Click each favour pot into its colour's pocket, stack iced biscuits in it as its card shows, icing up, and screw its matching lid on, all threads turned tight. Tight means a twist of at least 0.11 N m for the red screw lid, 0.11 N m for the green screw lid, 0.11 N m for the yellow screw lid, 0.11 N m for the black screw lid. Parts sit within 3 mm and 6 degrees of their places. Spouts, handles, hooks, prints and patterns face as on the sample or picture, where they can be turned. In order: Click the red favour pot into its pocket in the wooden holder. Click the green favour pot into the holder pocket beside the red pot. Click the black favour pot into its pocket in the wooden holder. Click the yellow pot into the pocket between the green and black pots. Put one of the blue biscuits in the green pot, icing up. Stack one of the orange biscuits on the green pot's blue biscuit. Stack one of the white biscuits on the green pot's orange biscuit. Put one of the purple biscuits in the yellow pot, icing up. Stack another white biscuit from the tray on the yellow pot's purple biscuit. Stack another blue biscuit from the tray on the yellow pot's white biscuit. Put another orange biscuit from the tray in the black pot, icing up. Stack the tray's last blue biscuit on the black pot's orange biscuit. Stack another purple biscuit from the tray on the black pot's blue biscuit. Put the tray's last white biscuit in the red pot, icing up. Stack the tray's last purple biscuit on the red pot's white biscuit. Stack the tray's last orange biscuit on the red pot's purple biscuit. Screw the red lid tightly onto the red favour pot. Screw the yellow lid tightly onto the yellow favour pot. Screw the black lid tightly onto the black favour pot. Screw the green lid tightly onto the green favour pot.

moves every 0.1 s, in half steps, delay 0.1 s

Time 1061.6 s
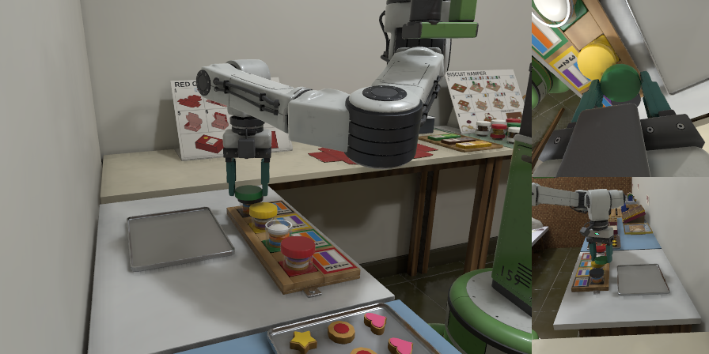C517 R491577454499600501400499495058e539530390

R554500406499424498500e614508468
R550504414499430498500e606504477
R541508425500440500500
R527514449500456500500
R515518473499472498500
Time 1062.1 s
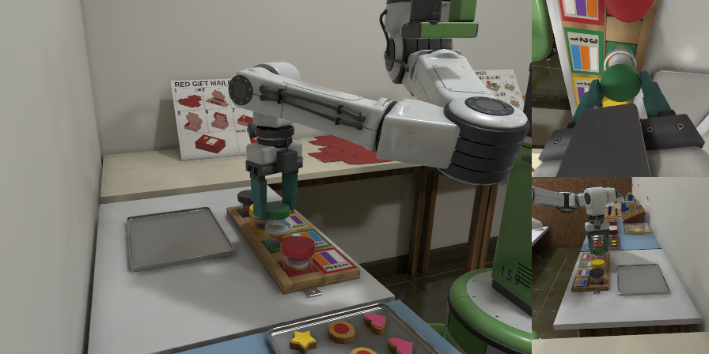C517 R504578431499600501423500436058e568533383

R505514491499486498500
hold
R500500500
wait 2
R500502500
R500506500
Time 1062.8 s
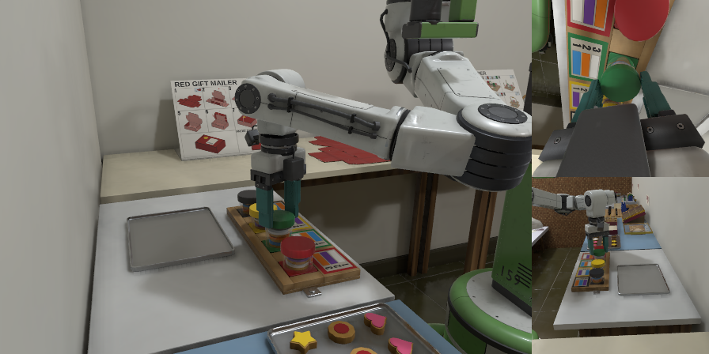C517 R505581429500600500429500430058e572535383

R500510500
R500510500
R500510500
R500508500500502500500
R500504500500516500500
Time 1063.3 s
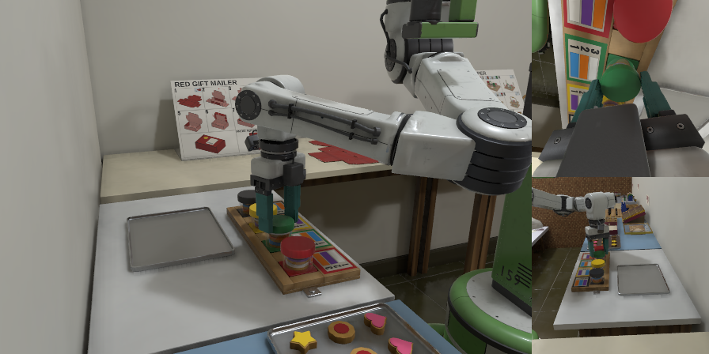C517 R505584429500600500429500430058e573537383

R500502500500530500500
R500500500500540500500
R500500500500544500500
R500500500500536500500
R500500500500524500500
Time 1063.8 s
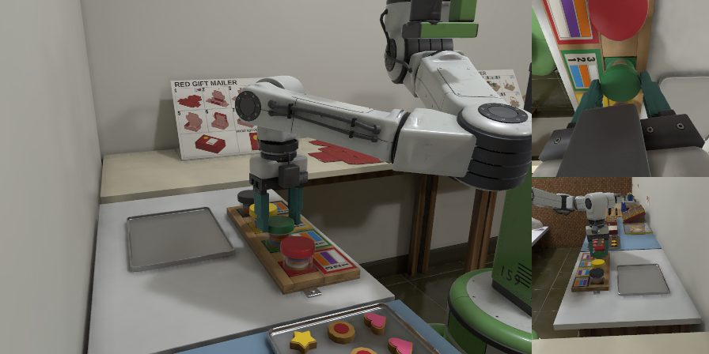C517 R505584429500600500411500454058e573535383

R500498500500512500500
hold
hold
R500498500500502500500
R500498500500508500500
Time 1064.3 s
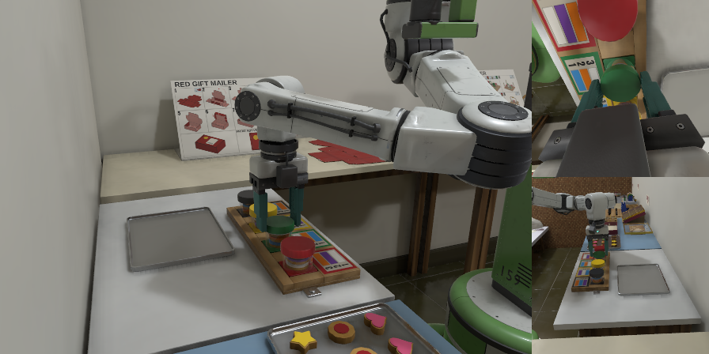C517 R505584429500600500408500462058e573534383

R500498500500514500500
R500498500500516500500
R500498500500514500500
R500498500500508500500
hold
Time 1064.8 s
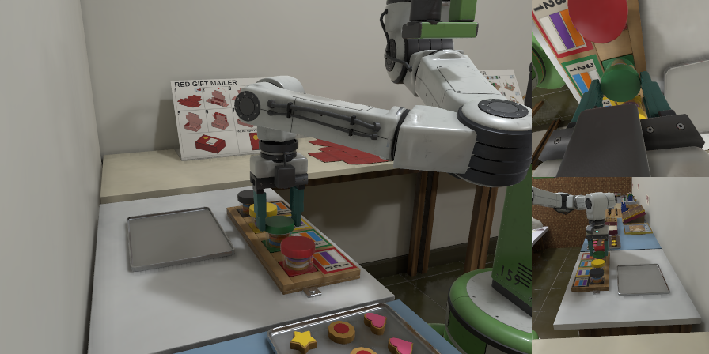C517 R505584429500600500404500472058e573534382

hold
R500498500498506501500
R500498500498514501500
R500498500500516500500
R500498500500514500500
